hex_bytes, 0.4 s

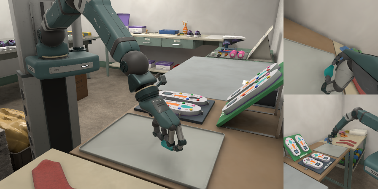R 72 342 545, 8 100 5, 53 0 -85, 26, tips 16 19 106, 16 76 108, 6 44 66. Camera 388, 0 34 94, 100 0 0

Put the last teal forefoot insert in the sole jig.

BCD5418488198306A2E2F800800800800800800800800800
